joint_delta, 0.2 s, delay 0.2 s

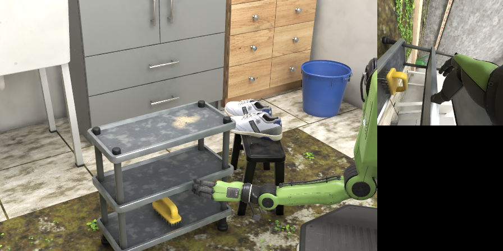R joints -1 -2 77 16 -68, 579 -182 278, 81 -55 -22, 59 73 35, 66, tips 15 7 125, 21 88 126, 4 88 125, -12 89 122. Torso joints 193. Camera 312 1172 1217, 21 -87 -45, -97 -23 0

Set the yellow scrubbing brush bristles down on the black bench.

R602454417378455501t500500500i500500500m500500501r500500500
